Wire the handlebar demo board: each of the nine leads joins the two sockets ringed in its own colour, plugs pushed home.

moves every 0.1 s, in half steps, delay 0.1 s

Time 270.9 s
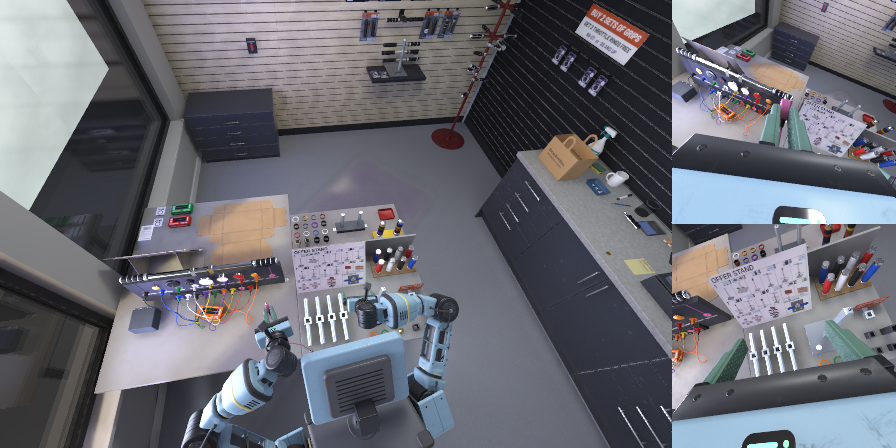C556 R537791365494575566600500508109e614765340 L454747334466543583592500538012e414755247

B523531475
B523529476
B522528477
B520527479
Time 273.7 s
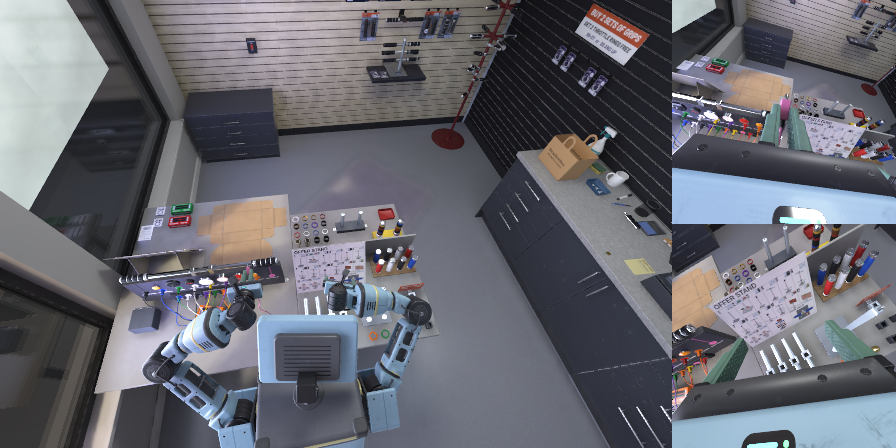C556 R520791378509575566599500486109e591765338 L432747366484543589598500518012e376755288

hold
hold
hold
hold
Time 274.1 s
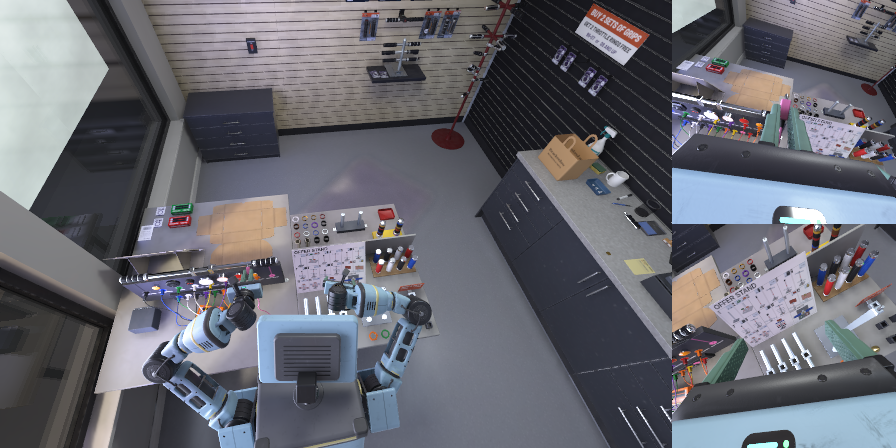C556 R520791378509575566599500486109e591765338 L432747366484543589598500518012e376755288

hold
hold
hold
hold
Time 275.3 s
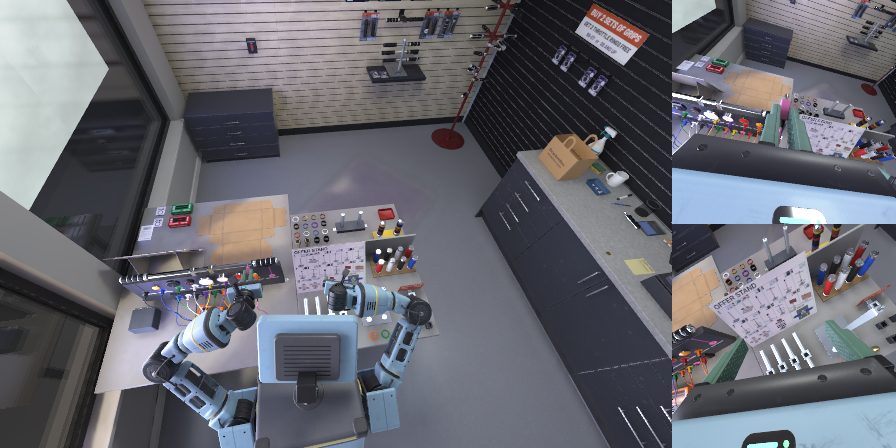C556 R520791378509575566599500486109e591765338 L432747366484543589598500518012e376755288

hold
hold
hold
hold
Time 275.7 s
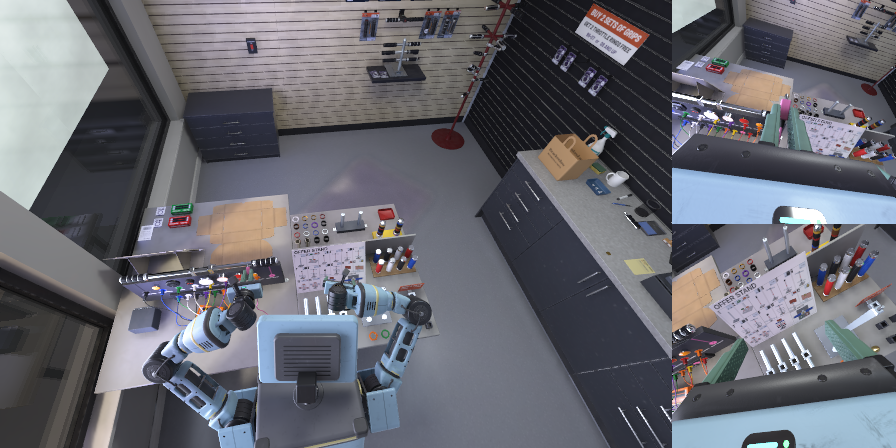C556 R520791378509575566599500486109e591765338 L432747366484543589598500518012e376755288

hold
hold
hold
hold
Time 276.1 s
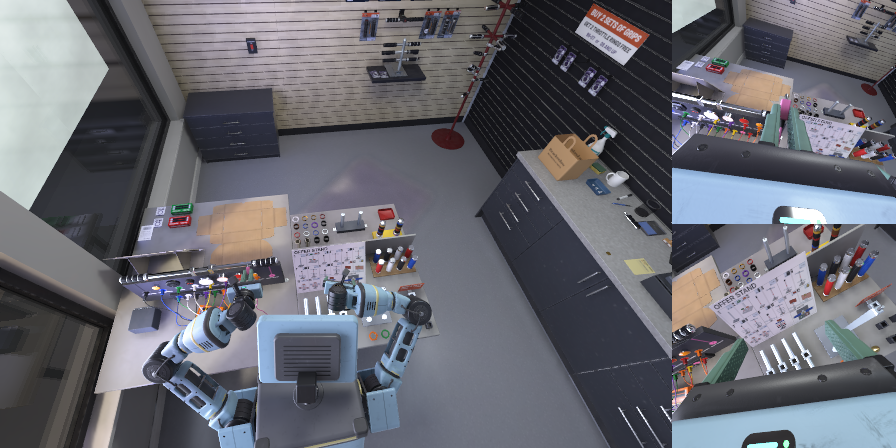C556 R520791378509575566599500486109e591765338 L432747366484543589598500518012e376755288

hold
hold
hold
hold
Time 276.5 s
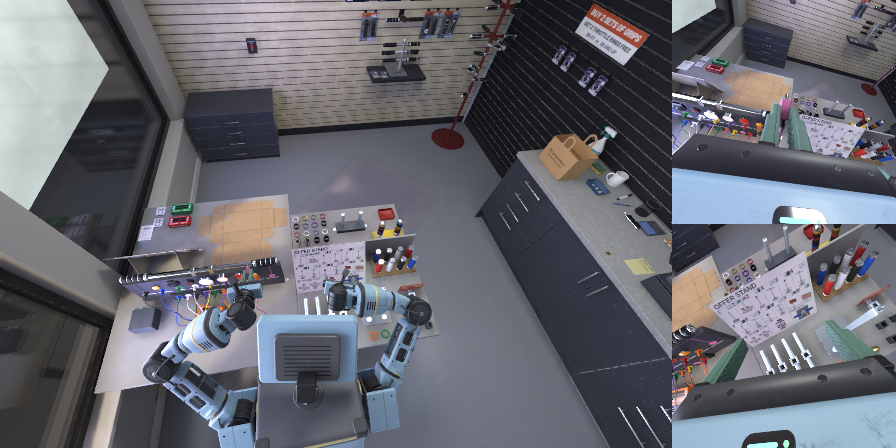C556 R520791378509575566599500486109e591765338 L432747366484543589598500518012e376755288

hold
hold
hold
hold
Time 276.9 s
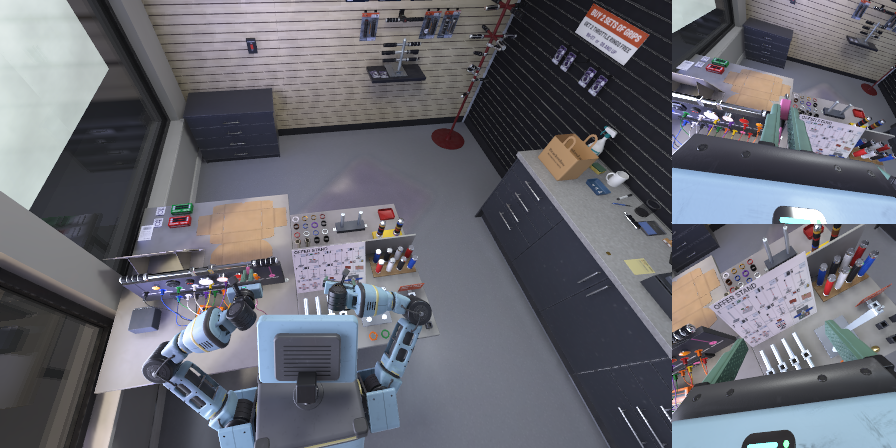C556 R520791378509575566599500486109e591765338 L432747366484543589598500518012e376755288

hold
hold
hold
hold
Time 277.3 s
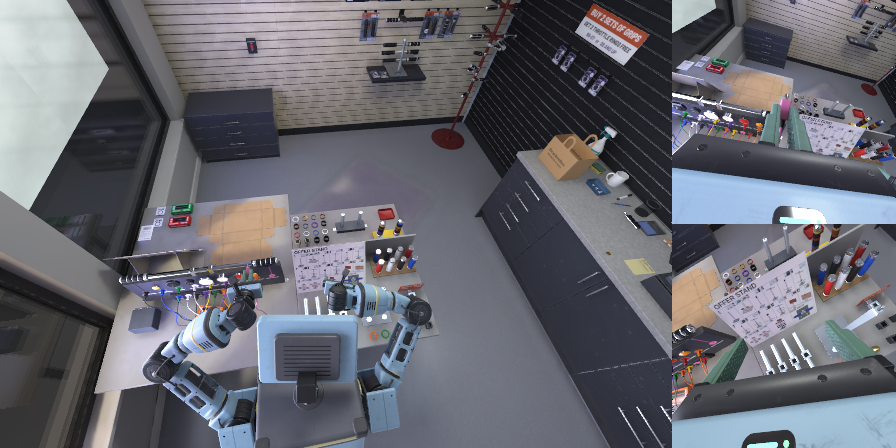C556 R520791378509575566599500486109e591765338 L432747366484543589598500518012e376755288

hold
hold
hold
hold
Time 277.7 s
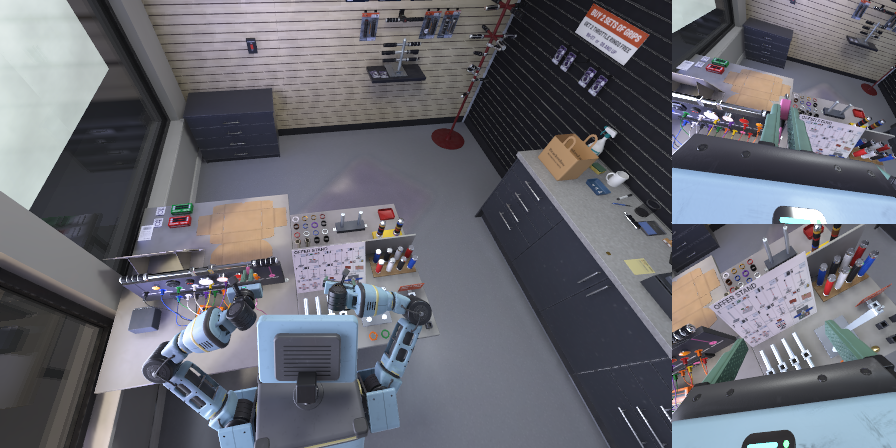C556 R520791378509575566599500486109e591765338 L432747366484543589598500518012e376755288

L486510498498500500500
L467524493494500499500
L451542491492502499500
L447554490490502499500
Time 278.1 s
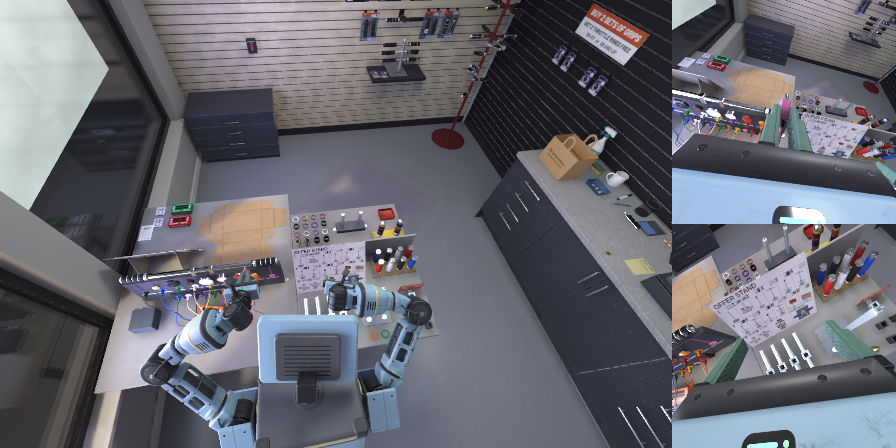C556 R520791378509575566599500486109e591765338 L426752365485546587599500517012e371759286

L462574498486502498500
L487586507484500498500
L514590519484500498500
L535588524484500498500e511510531
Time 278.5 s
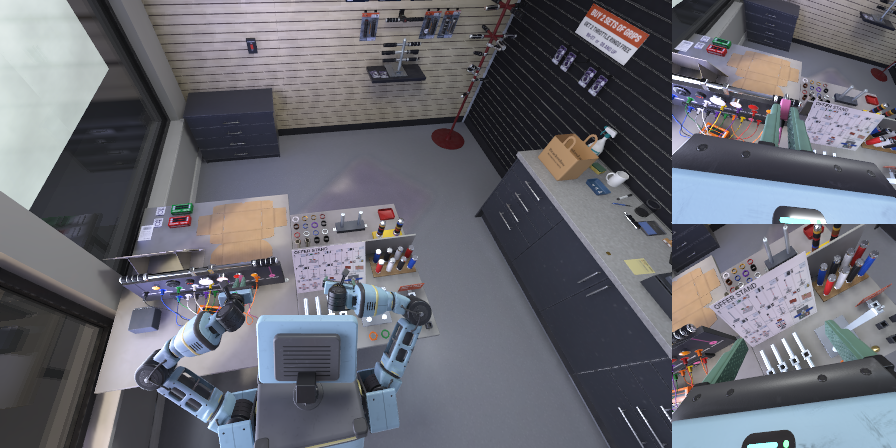C556 R520791378509575566599500486109e591765338 L422769366486556582599500516012e367766286

L549588529486500498500
L558584530488500499500
L556586530488500499500
L552588531488500497500
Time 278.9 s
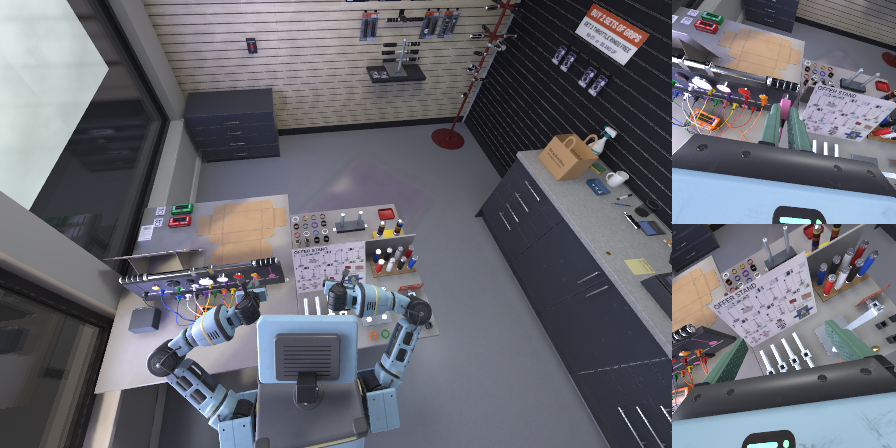C556 R520791378509575566599500486109e591765338 L433787373487564576599500517012e373768297

L543594530488502497500
L533598529490502499500e522526540
L521604528492500499500
L511606527492500499500
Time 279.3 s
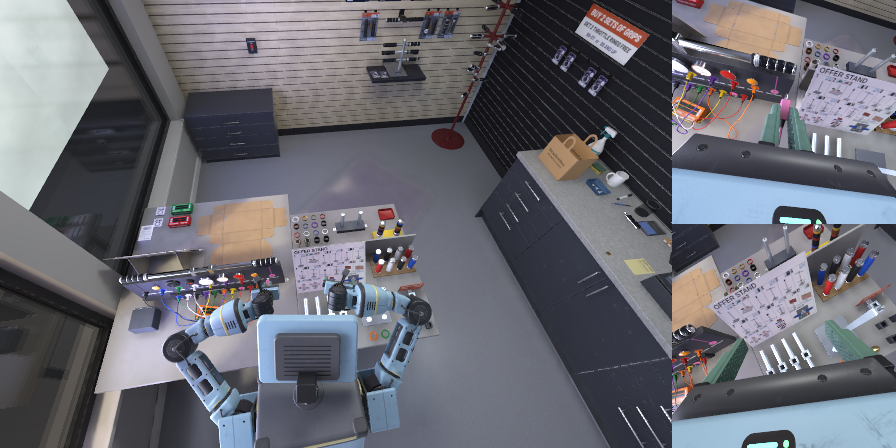C556 R520791378509575566599500486109e591765338 L441809379488570571599500516012e378774306

L499608526492500499500
L491608525494500499500
L484610522494500499500
L480610520494500499500
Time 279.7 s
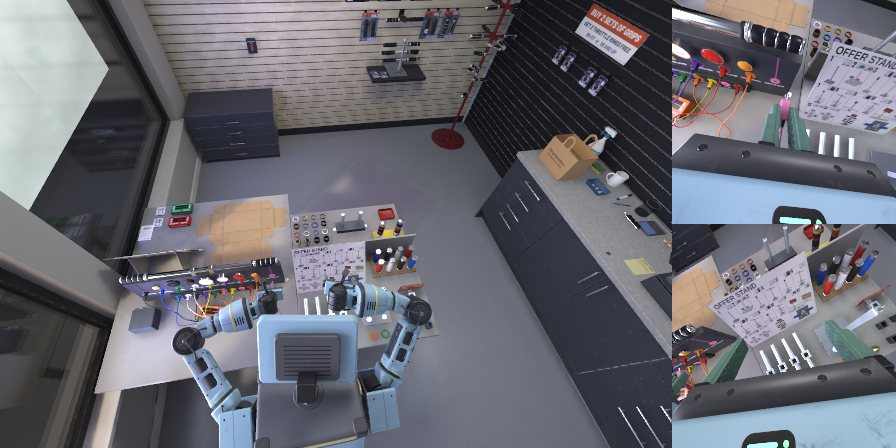C556 R520791378509575566599500486109e591765338 L440832384489574567599500516012e378786311

L480610522494500499500
L480610522494500499500e499550508
L480610522494500499500e503548508
L480608522e505550508
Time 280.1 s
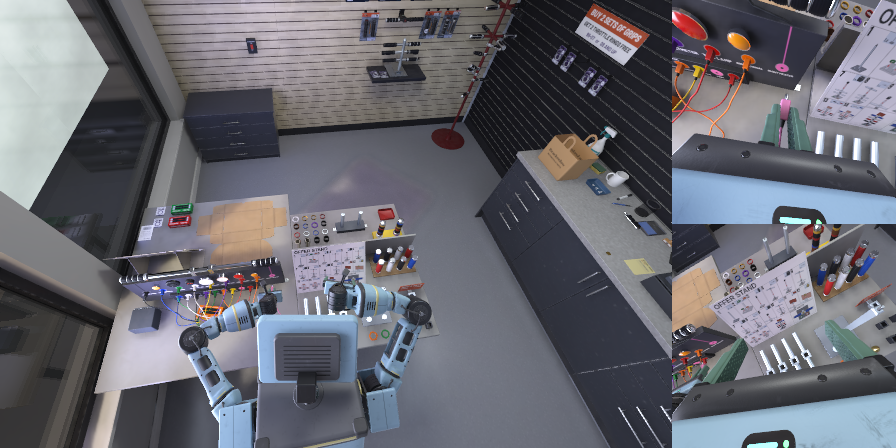C556 R520791378509575566599500486109e591765338 L435856389489577563599500517012e378798313

L483600526496500500500
L483590532496500500500
L485564546498502498500
L488544554
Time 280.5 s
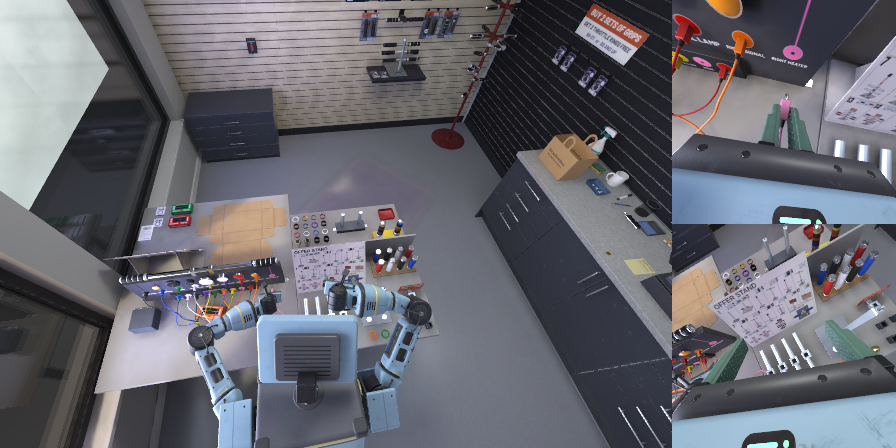C556 R520791378509575566599500486109e591765338 L432875397490579561599500516012e381807315

L489520549500500500500
L494506537
L497498525
L498498516
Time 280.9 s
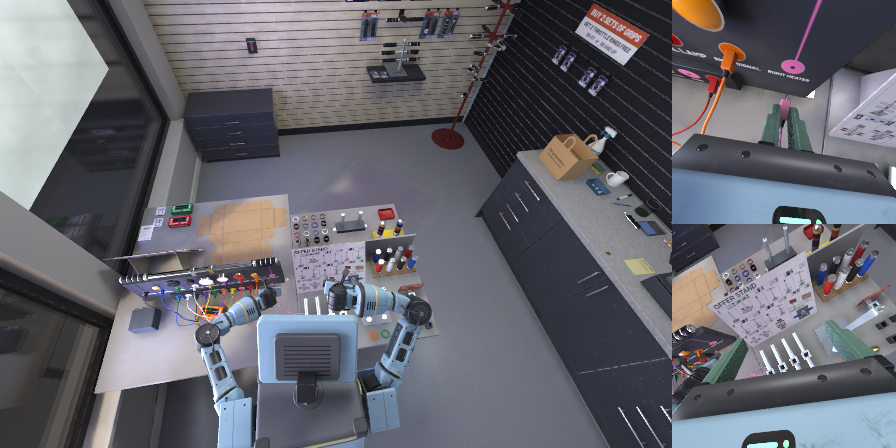C556 R520791378509575566599500486109e591765338 L430878406490579561599500516012e385809318

L497498512
L499500508
hold
hold
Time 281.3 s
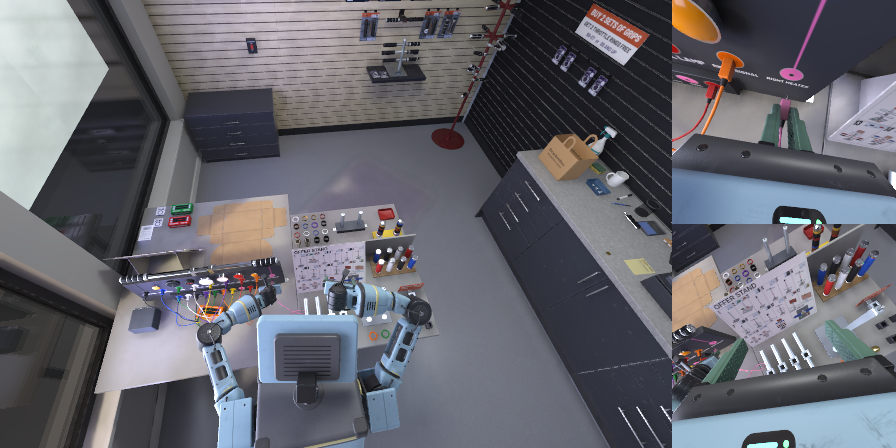C556 R520791378509575566599500486109e591765338 L430878407490579561599500516012e386810319

hold
hold
L499498510
L498498522
L499498526
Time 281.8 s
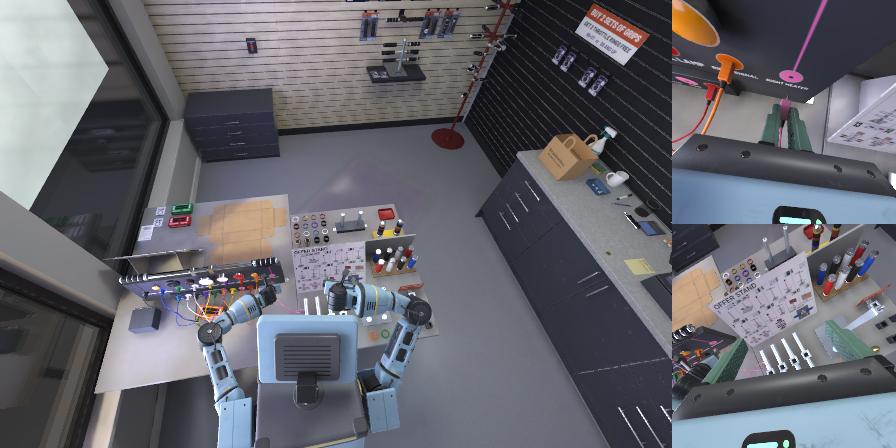C556 R520791378509575566599500486109e591765338 L430878409490579561599500516012e387810320

L497498526502500500500
L496498523
L496500519
L496500519
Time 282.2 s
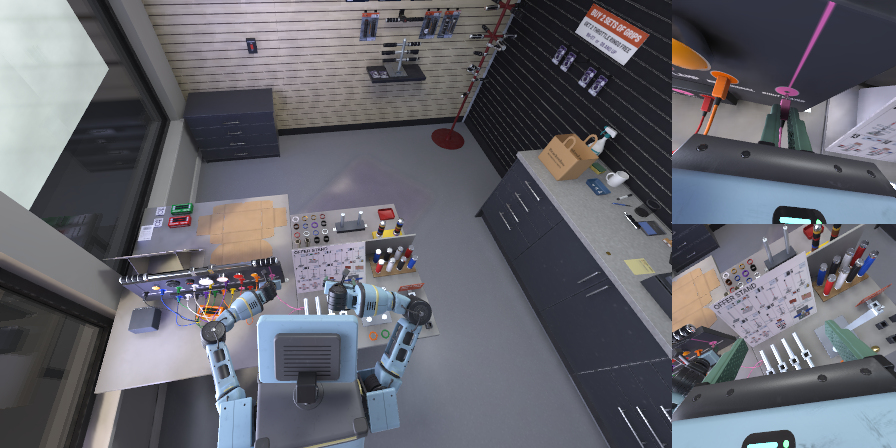C556 R520791378509575566599500486109e591765338 L429878414490578561599500516012e390810321

L498498520
L498498520
L496498523
L498498520
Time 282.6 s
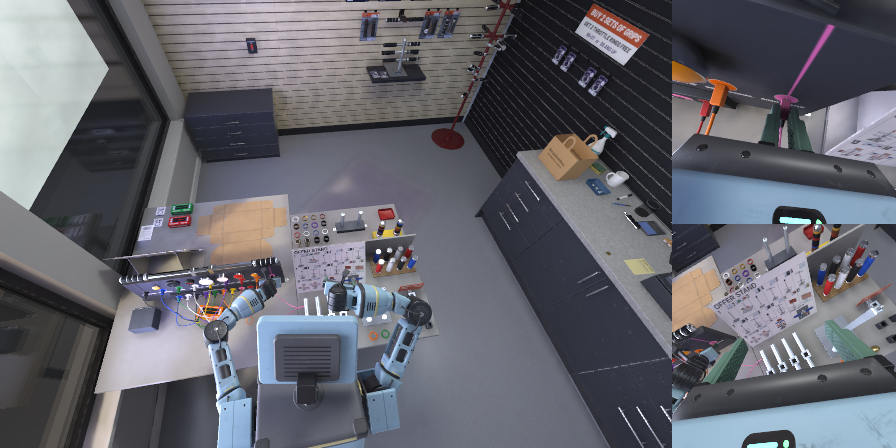C556 R520791378509575566599500486109e591765338 L429877416490579560599500516012e392811322

L498498516
hold
hold
L499498510
L498498504504500502514
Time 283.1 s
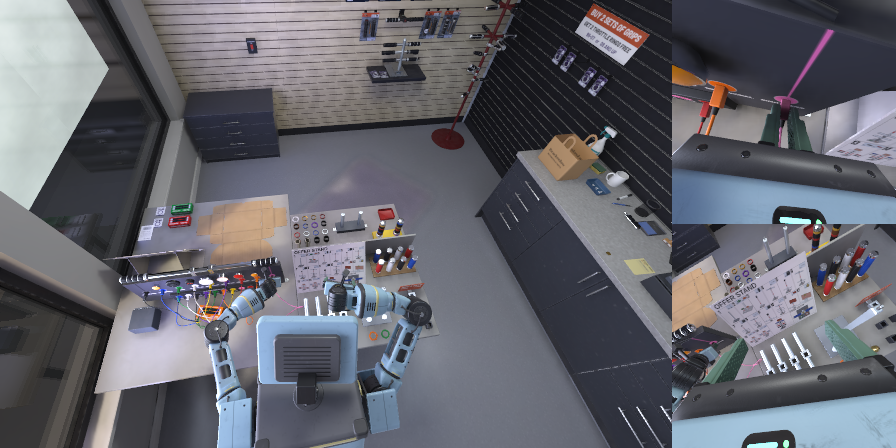C556 R520791378509575566599500486109e591765338 L429877416490579560599500516012e392811322

hold
L500498504502500500500
hold
hold
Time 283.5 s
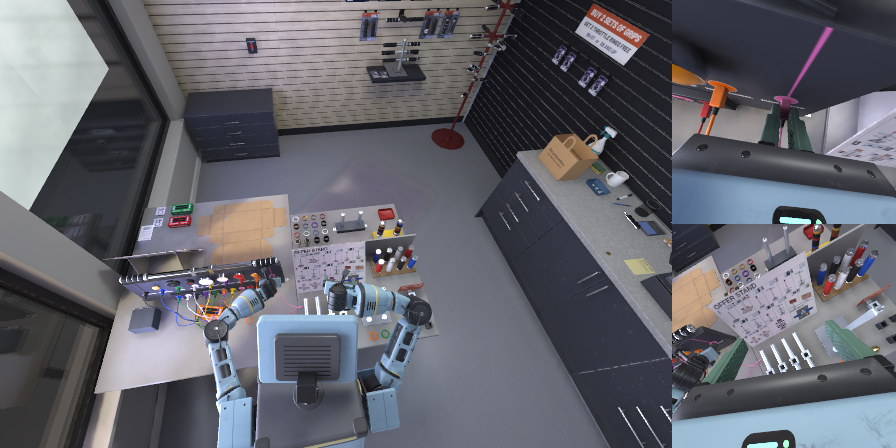C556 R520791378509575566599500486109e591765338 L429877417490579561599500516025e392810323

hold
L500500496
L500486486
L503468472500498500500
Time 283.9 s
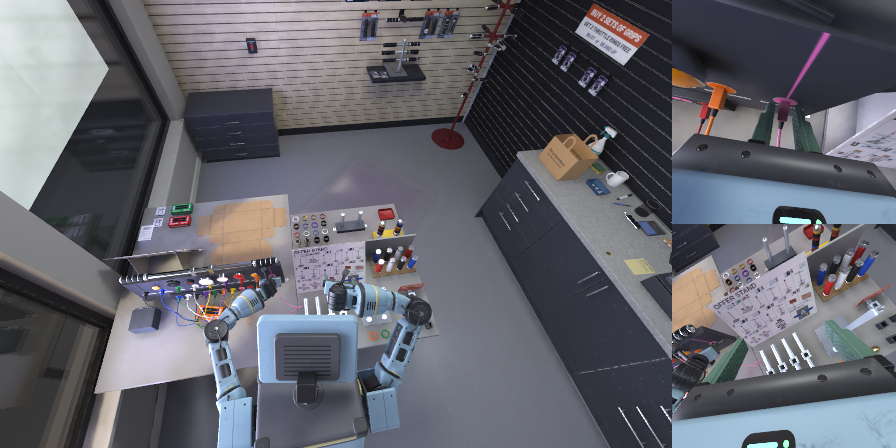C556 R520791379509575566599500486109e591765338 L429877416490578561599500516026e391810322

L505452449500486500500
L506448429500470500500
L503466419500442500500
L497488416500416500500
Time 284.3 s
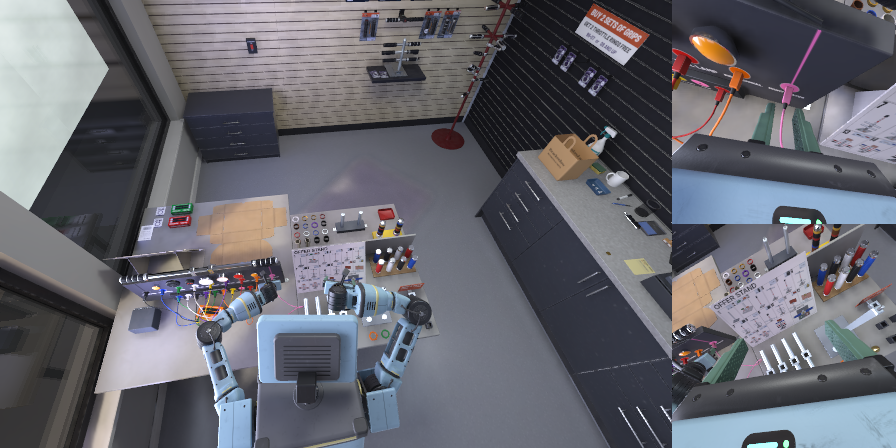C556 R520791378509575566599500486109e591765338 L429867404480578559595500532026e387804320

L497504418500404500500e549506529
L499512420500402502500
L499522418498402502500
L503528413498402500500e555516524
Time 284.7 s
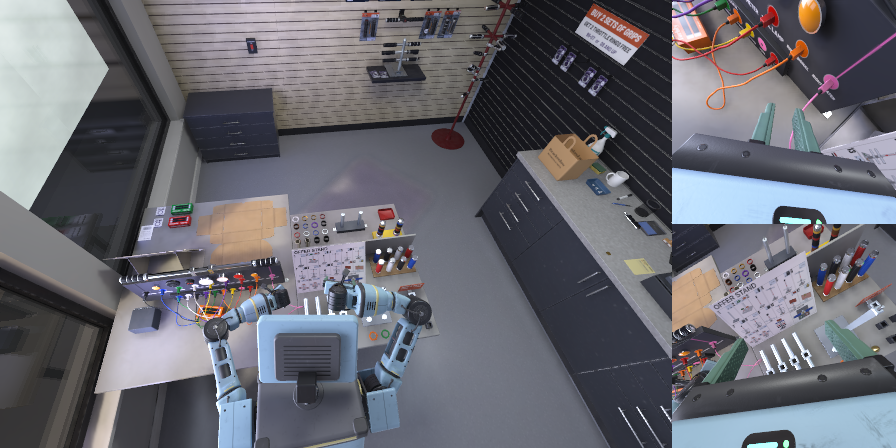C556 R520791379509575566599500486109e591765338 L429869387448578533553500585026e397808325

L505534413500402500500e555490522
L507538415500402502500e550474519
L509544415500402500500e538486514
L511548418500406500500e521500508
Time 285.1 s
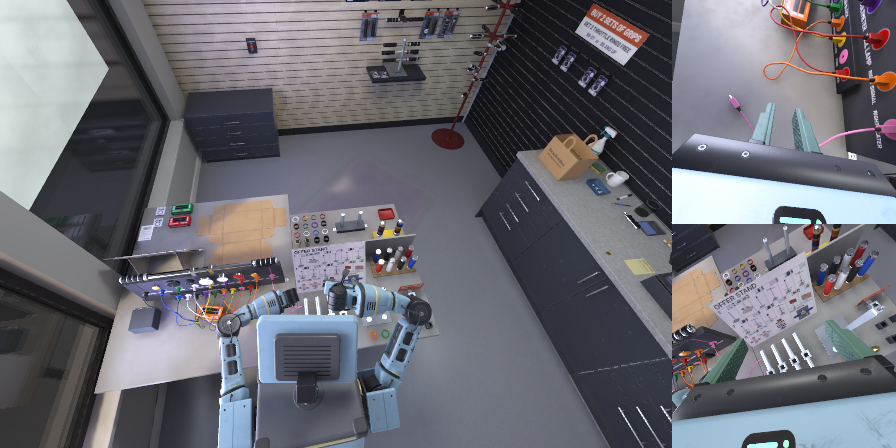C556 R520791378509575566599500486109e591765338 L430878366440579484475500597026e407805329

L511538434500422500500e504510502
L507528453500444500500
L497526468500470500500
L485526477
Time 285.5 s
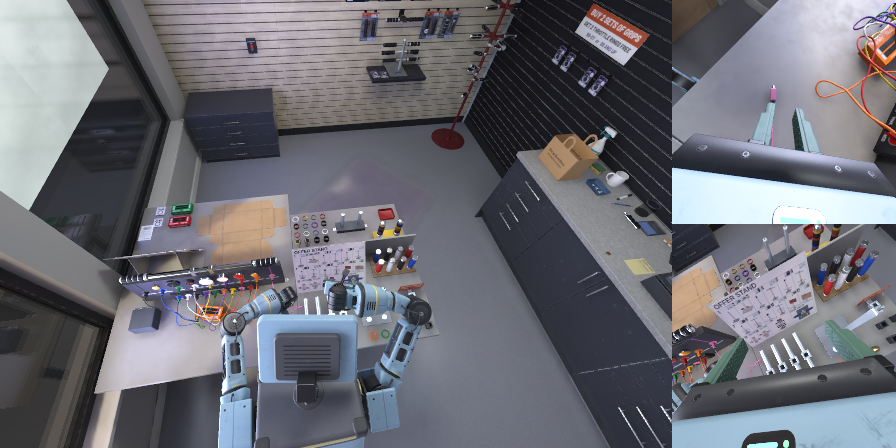C556 R520791378509575566599500486109e591765338 L431885355452578461437500578026e406808329

L486518485
L489512493
hold
hold
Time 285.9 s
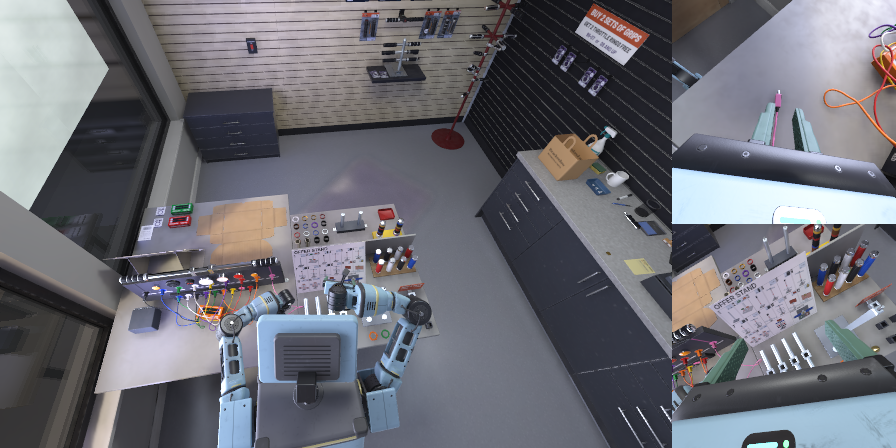C556 R520791378509575566599500486109e591765338 L429888353452578461437500577026e404810328

hold
L495514490500496500500
L488532483502492500500
L481550476502490500500
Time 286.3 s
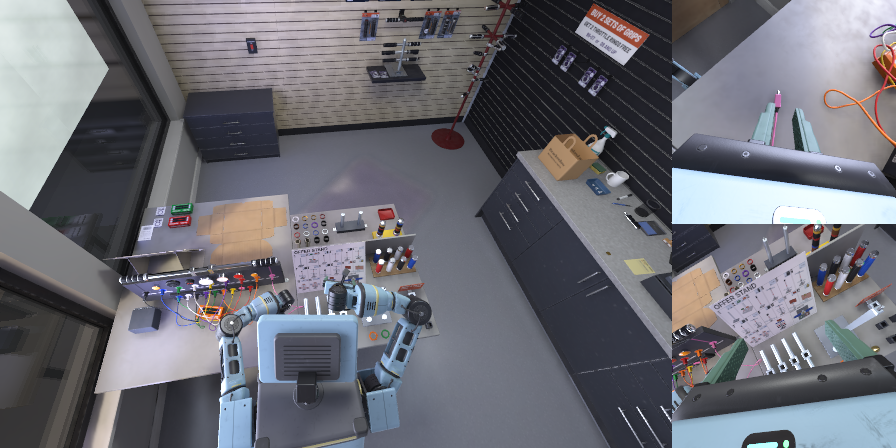C556 R520791378509575566599500486109e591765338 L428890352453578460435500576026e403811328

L479560474500488498500
L486564479500492500500
L493560491500496500500
L496544496
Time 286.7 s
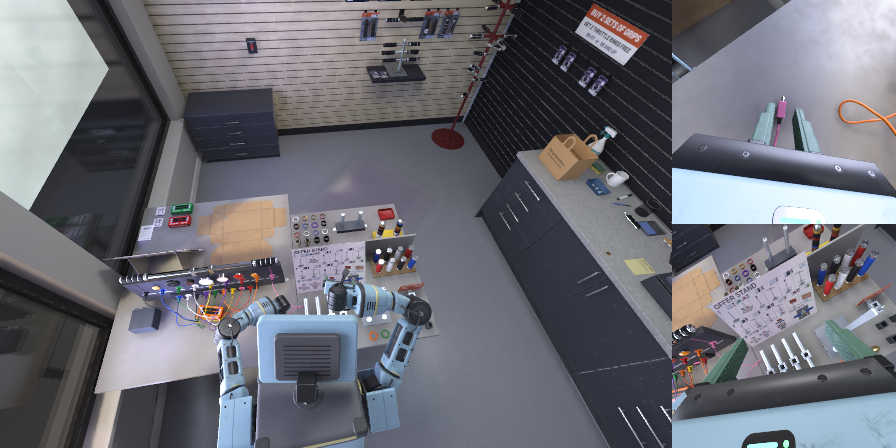C556 R520791378509575566599500486109e591765338 L425902347456579457430500572026e401819326

L495526494
L496514496
L498508498
L498508498
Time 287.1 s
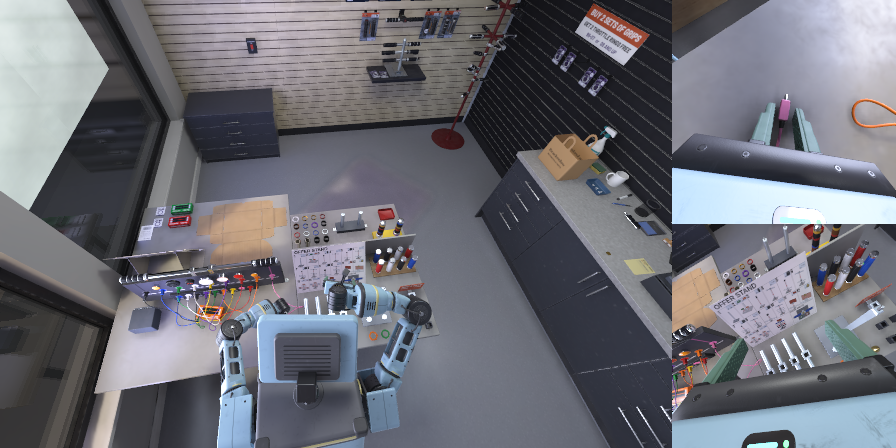C556 R520791378509575566599500486109e591765338 L424907346456579457430500571026e402821325

hold
hold
L498506498
L498504498502500500474
hold
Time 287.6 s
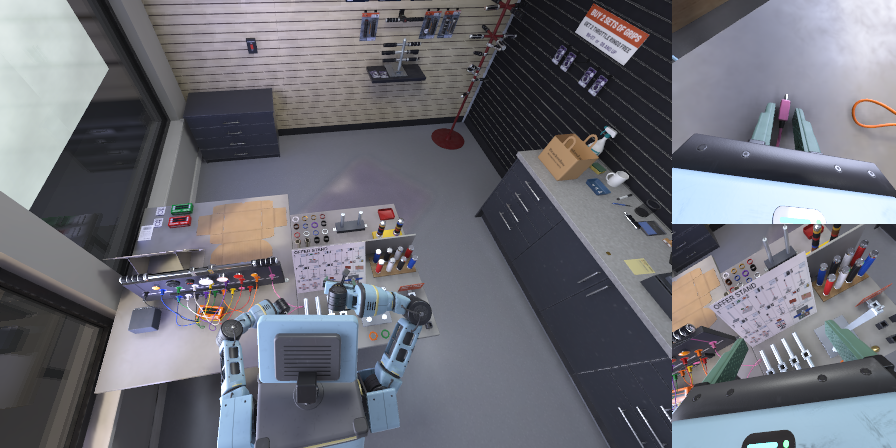C556 R520791378509575566599500486109e591765338 L425907346456579457430500571023e401821325

hold
L494502501
L494500503
L488482505500506500500
